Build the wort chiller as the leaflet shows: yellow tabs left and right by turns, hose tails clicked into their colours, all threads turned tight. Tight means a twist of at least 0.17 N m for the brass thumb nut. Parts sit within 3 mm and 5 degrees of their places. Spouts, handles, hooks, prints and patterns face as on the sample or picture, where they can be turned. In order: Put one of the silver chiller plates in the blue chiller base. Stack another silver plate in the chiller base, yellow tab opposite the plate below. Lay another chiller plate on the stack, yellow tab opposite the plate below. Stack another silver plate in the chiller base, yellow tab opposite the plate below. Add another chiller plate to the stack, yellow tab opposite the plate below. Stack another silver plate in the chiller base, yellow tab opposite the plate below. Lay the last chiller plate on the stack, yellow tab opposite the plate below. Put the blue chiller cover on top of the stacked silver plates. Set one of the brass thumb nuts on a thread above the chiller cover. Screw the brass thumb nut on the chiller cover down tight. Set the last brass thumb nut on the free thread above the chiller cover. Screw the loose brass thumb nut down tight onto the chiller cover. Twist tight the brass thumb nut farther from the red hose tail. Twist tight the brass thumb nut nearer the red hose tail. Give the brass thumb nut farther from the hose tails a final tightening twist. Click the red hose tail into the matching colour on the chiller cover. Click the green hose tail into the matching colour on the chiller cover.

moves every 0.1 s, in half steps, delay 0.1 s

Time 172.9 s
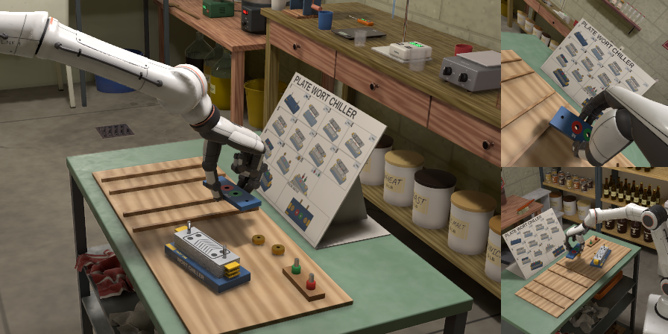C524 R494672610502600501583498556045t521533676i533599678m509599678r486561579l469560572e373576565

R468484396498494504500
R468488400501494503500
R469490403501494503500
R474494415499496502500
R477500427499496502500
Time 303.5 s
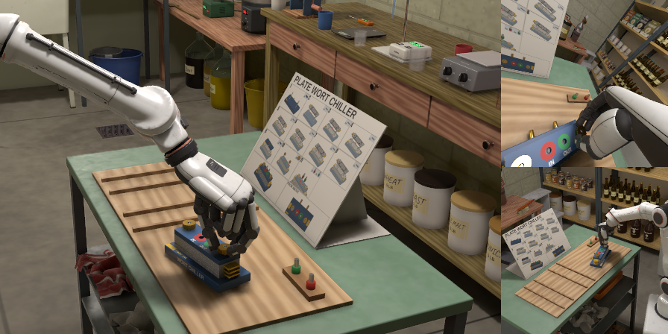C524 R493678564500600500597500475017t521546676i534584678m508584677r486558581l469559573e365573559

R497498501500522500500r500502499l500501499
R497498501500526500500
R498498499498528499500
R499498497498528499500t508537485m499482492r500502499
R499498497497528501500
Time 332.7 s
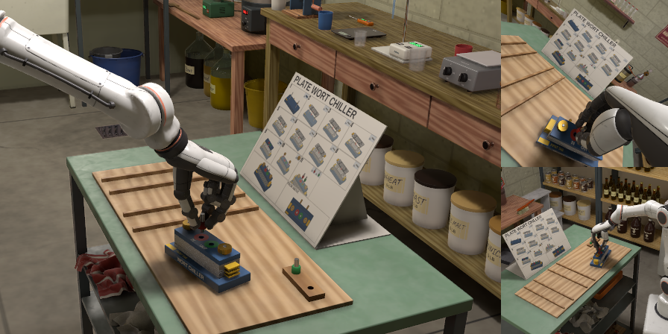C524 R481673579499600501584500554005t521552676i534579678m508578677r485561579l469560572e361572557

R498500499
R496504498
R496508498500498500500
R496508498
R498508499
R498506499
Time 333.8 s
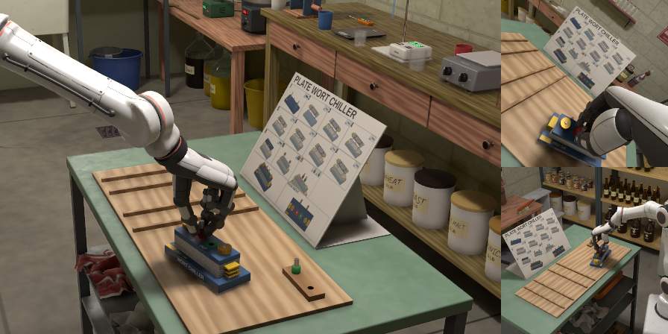C524 R481677578499600500584501554005t521552676i534579678m508577677r485561579l469560572e362572557

R498506499
R498506499
R498506499
R497506501
R498498499
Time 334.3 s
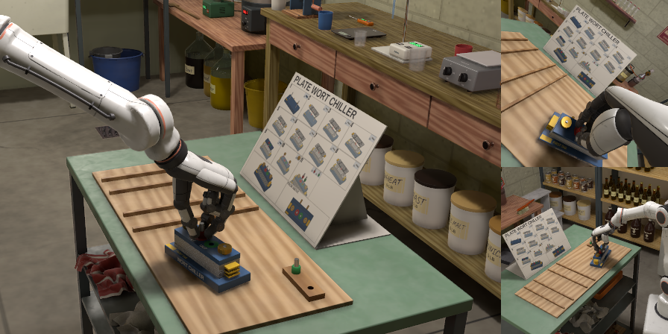C524 R481678578499600501584500554005t521552676i534579678m508577677r485561579l469560572e363572557

hold
hold
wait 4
R497502501
R497506501
R497510501
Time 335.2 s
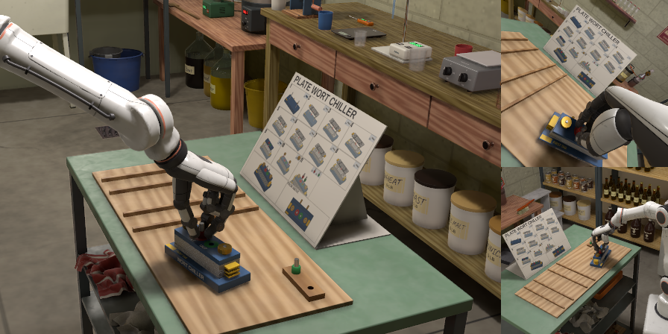C524 R481678578499600501584500554005t521552676i534579678m508577677r485561579l469560572e362572557

R496514500
R496518500500500500500
R496520500
R496522500
R496528500t504533486i496482493m500487493
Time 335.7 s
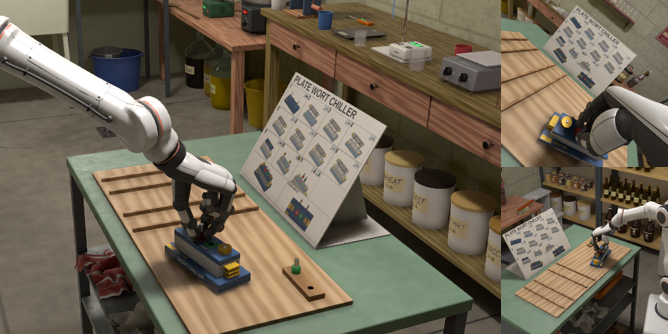C524 R481679578501600501584499554005t521552676i534579678m508577677r485561579l469560572e362572557

R496532500
R496536500
R493540501
R493544501
R493548501
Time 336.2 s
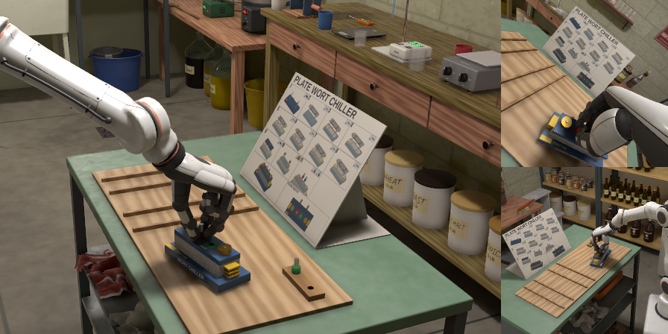C524 R481679578501600502584498554005t521551676i535578678m508577677r485561579l469560572e362572557

R502502501500500500500
hold
hold
R502502501
hold
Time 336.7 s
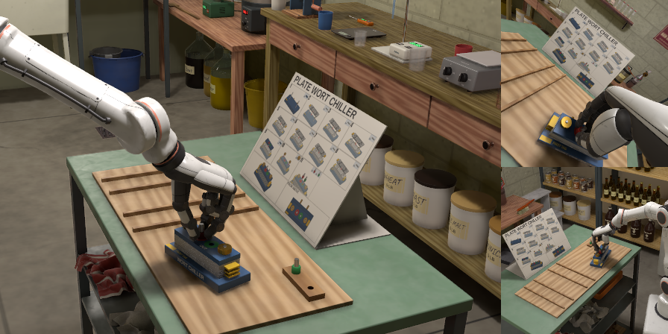C524 R481678578501600502584498554005t521551676i535578678m508577677r485561579l469560572e362572557

hold
hold
R500498500
R498496499
R497496501
hold
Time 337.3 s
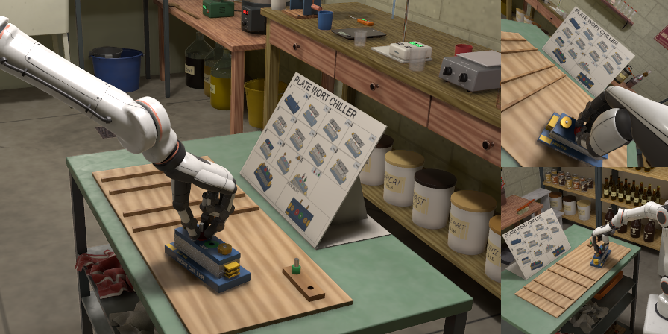C524 R481678578501600501584498554005t521552676i535579678m508577677r485561579l469560572e362572557

hold
Rt502517495i497491497m500493497
Rt500501500i500499500m500499500
Rt500499500i500501500m500501500
Rt500499500i500501500m500502500
Rt500499499i500502499m500502499
Rt500498499i500502499m500503499
Rt500492500i500512500m500510500r500498505l501498504
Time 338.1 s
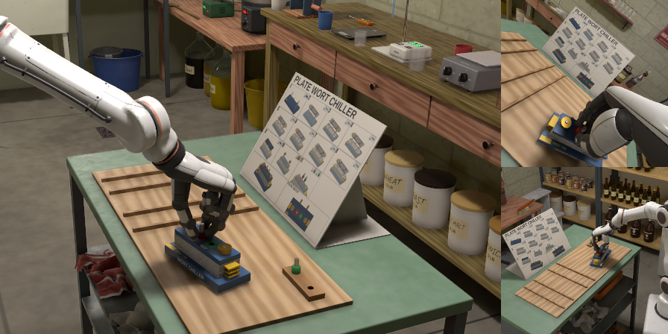C524 R481678578501600501584498554012t521549676i535582678m508581677r485561579l469560572e361572557

Rt500489500i499515499m500516500l500498504
R500500500t500493501i499510500m501512501r500498510l501497508
Ri499503500m501505501r500498507l500499505
R498500499i499499500m500499500r500500505l501500504
Rm500498500r500500503l501500502
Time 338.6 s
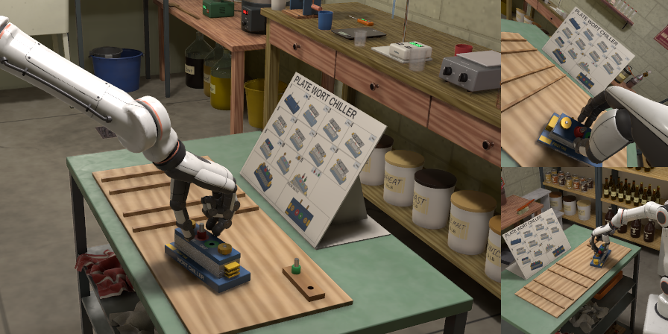C524 R481678578501600501584498554034t521539677i534594678m509594678r486558590l469557581e362572557

Ri500499500m500499500r500500503l501500502
Rl500500502
R498500499r500499502l500500502
hold
R500488500l501499501
R500464500l501499501
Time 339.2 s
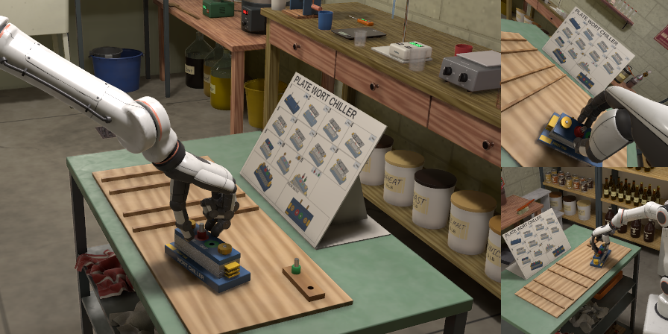C524 R481677578501600501584498554033t521539677i534593678m509594678r486557594l469556584e361572557

R515450497
R544452489
R572468483499500502500
R589490481
R593508481
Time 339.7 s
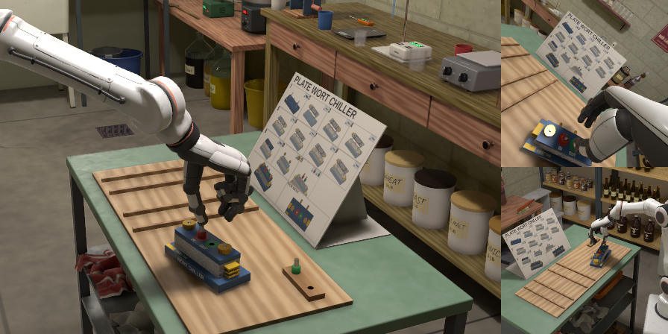C524 R495668575500600501584499554033t521539677i534593678m509594678r486557594l470555585e371575556

R594518479
R590524479498500499500
R583532480
R574532484
R564530486
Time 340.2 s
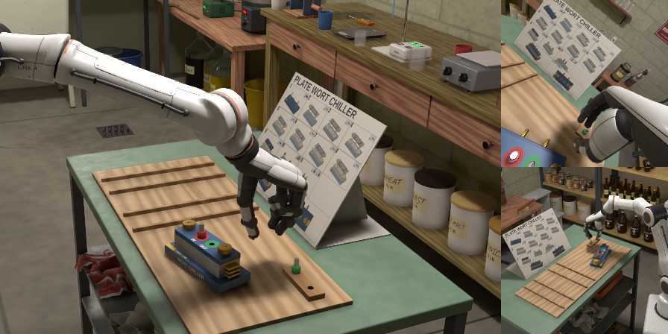C524 R517674570499600500584501554033t521539677i534593678m509594678r486557594l470555585e395590554

R550524490
R540520492499502497500
R527514496
R513510498
R503506499
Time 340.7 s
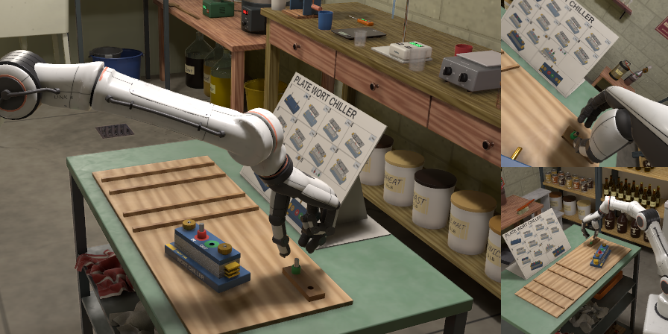C524 R530681567499600500585501553033t521539677i534593678m509594678r486557594l470555585e404599553

hold
hold
hold
R498496499
hold
hold
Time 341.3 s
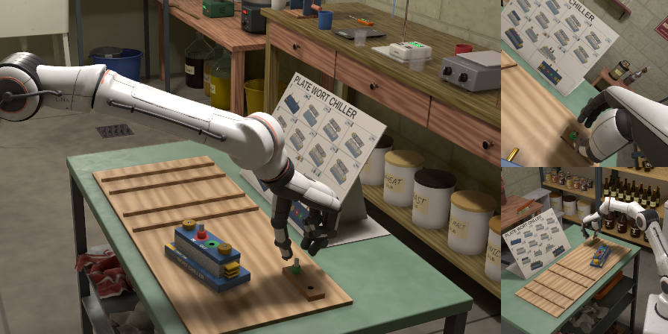C524 R530681567500600500585501553033t521539677i534593678m509594678r486557594l470555585e404599553

R497498501
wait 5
R496496500
hold
hold
R497496501
hold
R496498500
R494508499
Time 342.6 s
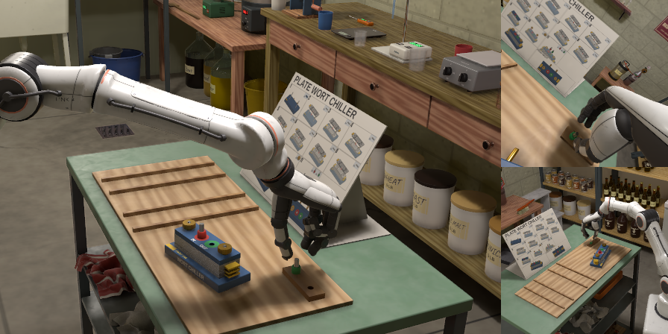C524 R530681567500600500585501553033t521539677i534593678m509594678r486557594l470555585e404598553

R492520498
R494524499
R496522500
R497520501
R496520500
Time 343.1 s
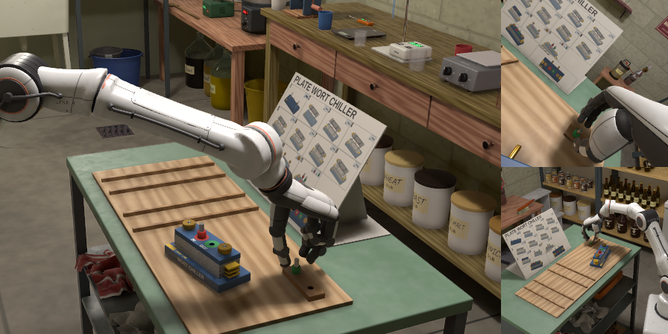C524 R529687567499600500585501553033t521539677i534593678m509594678r486557594l470555585e404599552

R496516500
R497510501
hold
R497498501
hold
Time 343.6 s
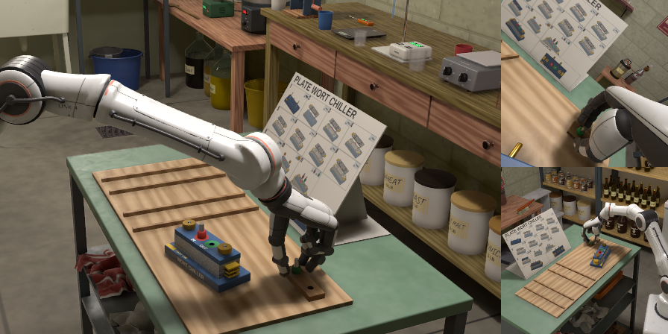C524 R529691567499600500585501553033t521539677i534593678m509594678r486557594l470555585e405600552

hold
Rt501506500i500495500m500495500
hold
Rt500506500i500495500m500495500
Rt500505500i500495500m500495500
Rt500505500i500495500m500495500
Rt500505500i500495500m500495500
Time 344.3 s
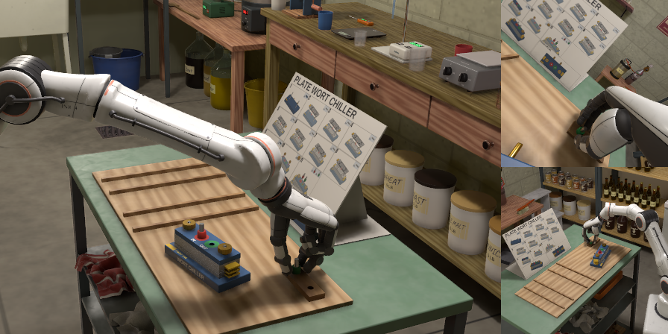C524 R529691567500600500585501553018t521547677i534586678m509586678r486557594l470555585e405600552

Rt500505500i500494500m500495500
Rt500501500i500494500m500495500
Ri500497500m500499500
Rt501514496i498495498m499494497r500501498l500500499
Rt503528489i497490495m499489494r500500496l501500496
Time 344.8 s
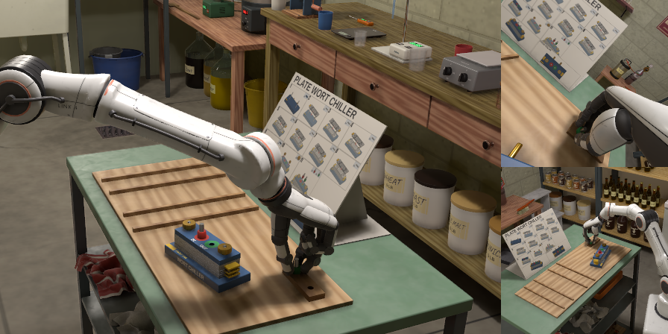C524 R529691567500600500585500553010t521550677i534580679m509581678r486557593l470555584e405600552

Rt504537485i496485493m499485492r500500496l501501496
Rt504534486i497484493m499485492r500500496l501501496
Ri497483493m499484492r500500496l501501496
Rr500501496
Rr500501496l500501497
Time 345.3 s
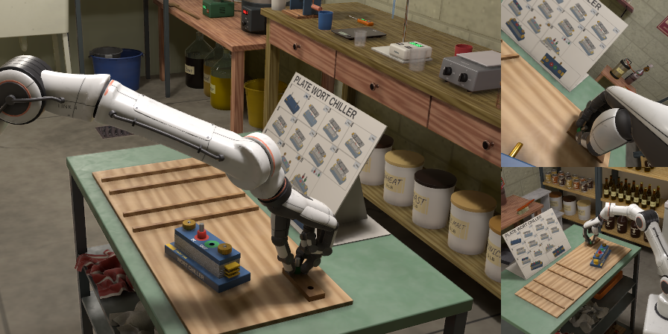C524 R529691567499600500585501553006t521553676i534580678m508581677r486557587l470557578e405600552

Ri496484494r500501496l500501497
R497484501
R496464500r500501496l500501497
R484442501
R462430503
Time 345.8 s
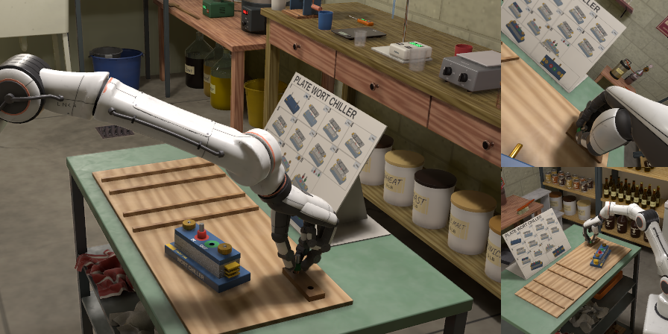C524 R528686567500600500585500553006t521553676i534581678m508581677r486558582l469558574e402597553

R441428505500498500500r499502499l500501499
R424432508
R413444507
R408454508r500502499
R407464510
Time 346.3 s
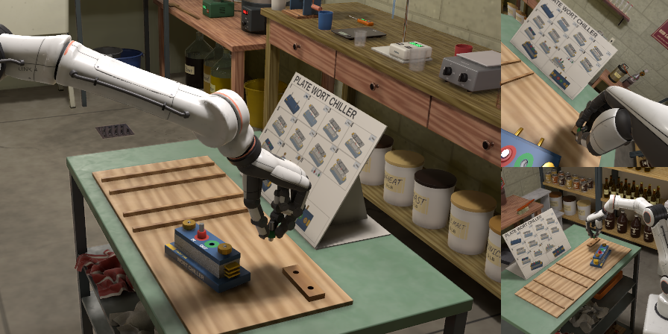C524 R508668569501600500584499554006t521553676i534581678m508581677r486560580l469559572e382581554

R407474510501498503500
R412490509
R427506507498498504500
R448520505
R471532503
